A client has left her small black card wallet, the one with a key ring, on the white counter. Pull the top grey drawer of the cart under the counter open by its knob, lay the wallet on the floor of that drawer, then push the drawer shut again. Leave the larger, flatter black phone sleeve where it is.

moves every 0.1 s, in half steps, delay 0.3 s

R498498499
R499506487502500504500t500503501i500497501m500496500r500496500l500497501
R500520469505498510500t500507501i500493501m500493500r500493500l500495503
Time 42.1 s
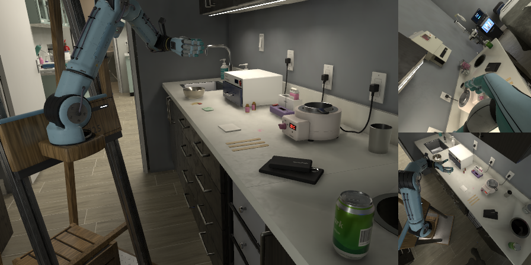C518 R500513609600505507506512401096t515488623i521606624m504606625r487607622l472604602e423470551

R502538444510494518500t500510501i500490501m500490500r500490500l500493504
R505556420514492527500t500511500i500489500m500489500r500490500l500494503
R507568403517490534500t500511500i500490500m500489500r500489500l501494503
R507576391519492538500t500511500i500490500m500489500r500489500l501494503
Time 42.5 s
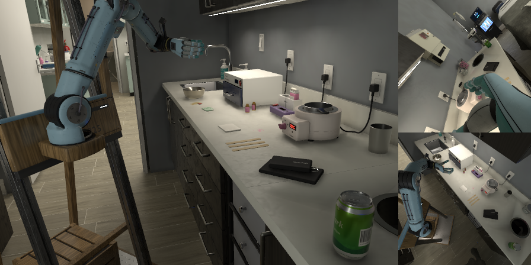C518 R501516605599510508507515401090t515495624i521598626m504600625r488600622l472600605e423468548

R506580388520492540500t500511500i500490500m500489500r500489500l500492503
R505580390521492542500t500511500i500489500m500489500r500489500l500491502
R506582388520490540500t500511500i500489500m500489500r500489500l500491500
R505582390520490540500t500503500i500498500m500499500r500495500l500493499
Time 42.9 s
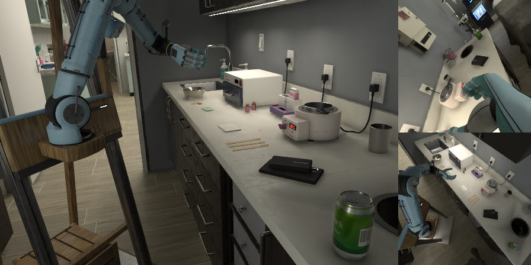C518 R502529588595528516508527404063t515508624i521585626m504586625r488586622l473591609e419461533

R505584390521492539500t501516498i500492499m500496499r500495500l500492499
R505584390521492539500t500499500i500498500m500498500r500498500l499506499
R502586391522492537500t500501500i500496500m500495500r500497500l500504500
R502586391522492537500t500505500i500496500m500498500l500501500
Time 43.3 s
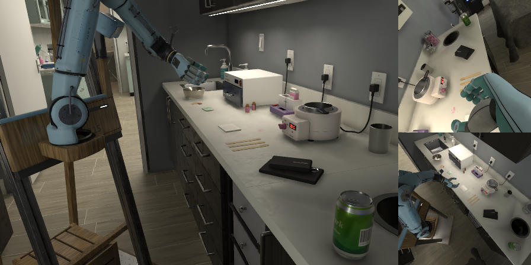C518 R503545570585547525505540408045t515518624i521577625m504579625r488577622l473579609e412456521

R498588393524492534500t501521495i500489498m500496499l500493500
R498590393525492532500t500501500i500499500m500499500l500498500
R496590394527492529500t499493501i500504500l500496500
R495592395526490526500
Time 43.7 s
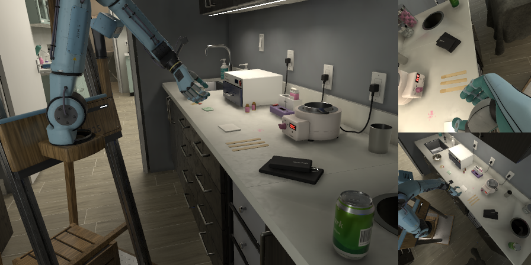C518 R503560551572560536499552415030t516527623i521570625m504574625r488574622l473580610e409454513

R492594396528490522500t500494501
R491598398531490519500
R490600399531492515500
R490602399531494510500
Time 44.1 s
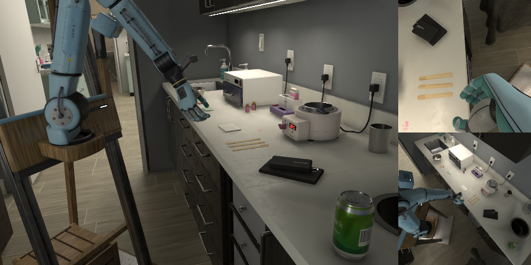C518 R502576534560563549495564424038t515521624i521573625m504573625r488574622l472577609e414455507

R490604402532494506500e599548402
R491608405534496502500e604562393
R496610408534498498500e608576391
R498612412532500494500e608592391
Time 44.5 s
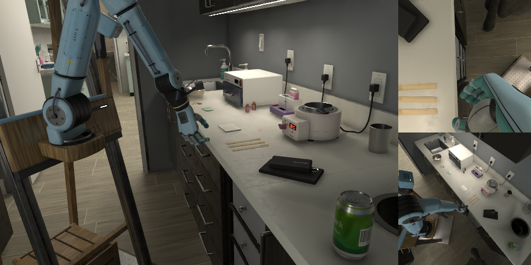C518 R501594517553557563493577437038t515520624i521574625m504573625r488574622l472576609e428460494

R505612413530504490500
R510614416526508488500
R517616421526510485500
R523618425524512484500
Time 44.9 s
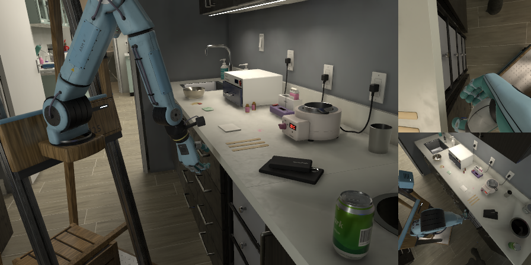C518 R501612502554542573495588453038t515520624i521574625m504573625r488574622l472576609e447475475

R531616432522514483500
R539614437521516482500e550648401
R543598454517514485500e535632421
R545576469512510489500
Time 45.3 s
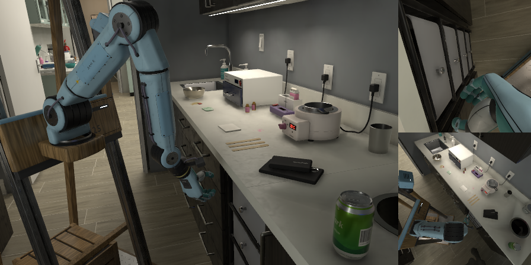C518 R505632489561526575501594467038t515520624i521574625m504573625r488574622l472576609e461498457

R536546487506506494500
R521522497
R507506500
hold
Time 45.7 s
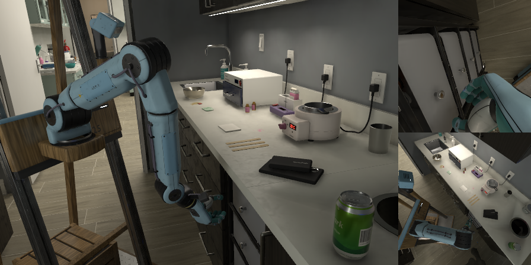C518 R513646483567515572506597475038t515520624i521574625m504573625r488574622l472576609e466518446

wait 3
R499496502
hold
R499494502
R499496502
hold
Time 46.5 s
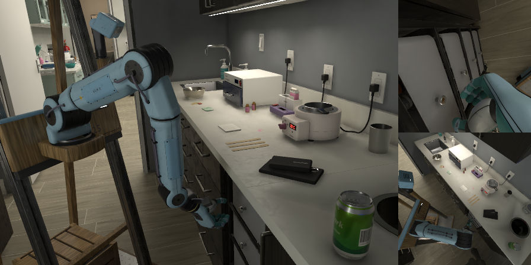C518 R514647482568515572506597475038t515520624i521574625m504573625r488574622l472576609e467519446

hold
R520504503
R541510507
R562514510
R566514511
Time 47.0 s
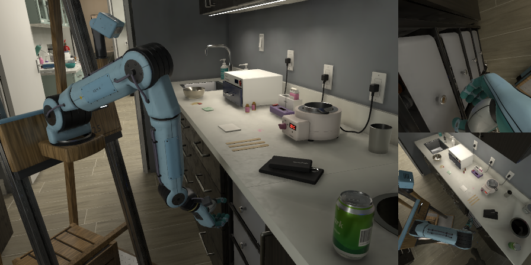C518 R515647483568515572506597475038t515520624i521574625m504573625r488574622l472576609e467519446

R560510509
R549504509
R529500506
R514498504
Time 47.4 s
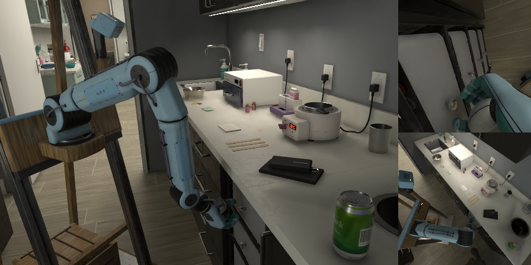C518 R525650484568515572506597475038t515520624i521574625m504573625r488574622l472576609e470522448

hold
R499498502
hold
hold
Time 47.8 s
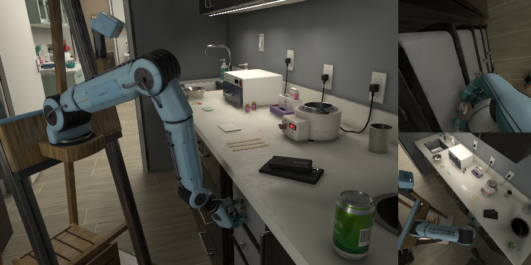C518 R529650485568515572506597475038t515520624i521574625m504573625r488574622l472576609e471523449

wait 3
R498498499
hold
hold
Rt500504500i500498500m500497500r500496500l500498500
Rt500505500i500496500m500495500r500495500l500496500
Rt500505500r500495500
Rt500504500i500496500m500495500r500495500l500496500
Rt500504500i500497500m500495500r500495500l500496500
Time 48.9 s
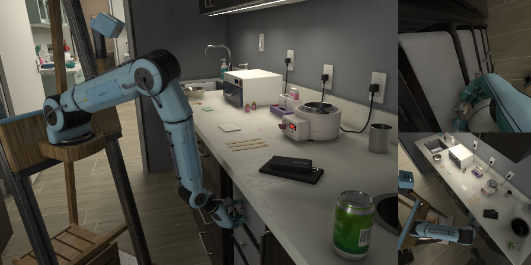C518 R529650485568515572506597475036t515522624i521573625m504572625r488572622l472575609e471523449

Rt500504500i500496500m500495500r500495500l500495500
Rt500504500m500495500r500495500l500495500
Rt500504500i500496500m500495500r500495500l500495500
Rt500504500i500496500m500495500r500495500l500494500
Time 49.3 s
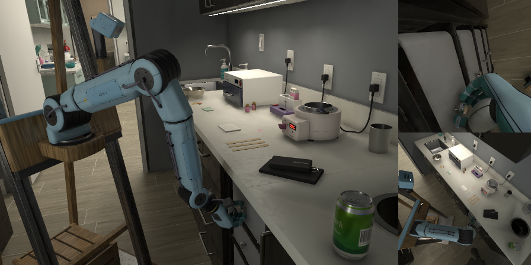C518 R529650485568515572506597475025t515527624i521568625m504566625r488566622l472570610e471523449

Rt500499500m500495500r500495500l500494500
Ri500496501m500495500r500495500l500494500
Ri500496501m500500499r500495500l500494500
R499498502i500495500m500501499r500494500l500494500
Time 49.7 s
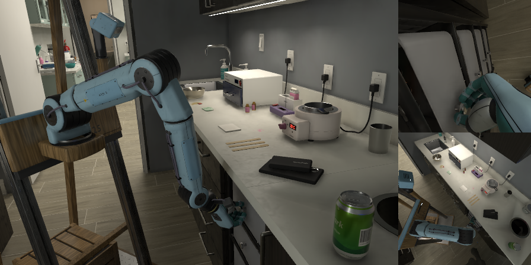C518 R529650485568515572506597475017t516530625i521563625m504560625r488560622l472564610e471523449

Ri500493500l500494500
hold
Rt500512497i500493497m500497499r500501500l501500500
Rt501520494i499490495m500495498
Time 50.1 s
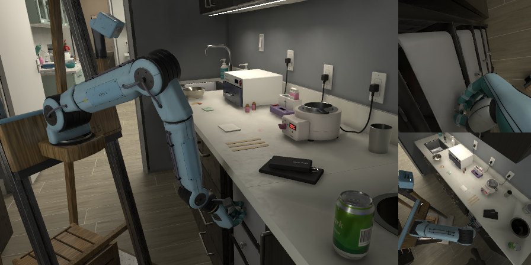C518 R529650485568515572506597475016t515528625i521559626m504560625r488553622l472556610e471523449

Rt501516496i499492496m500496499
R489498498t501516495i499492497m500496499
R473498495t501519494i499490496m501495498
R448500489t502521492i499487495m501494497
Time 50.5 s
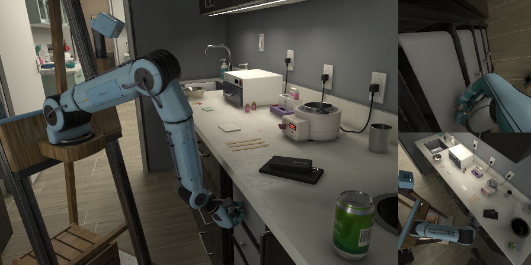C518 R529650485568515572506597475011t516532624i521557625m504559625r488553622l473555610e471523449

R423500483t502524491i499486494m501493497
R405500478t502527489i499484493m500492497
R393500475t502528488
R387500474m500492496
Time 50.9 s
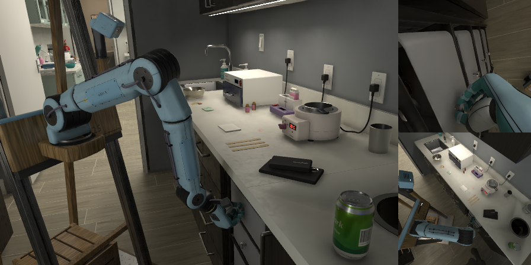C518 R525650484568515572506597475011t516532624i521557625m504559625r488553622l473555610e470522448

R385500473
R383500472
R382500474
R382500474
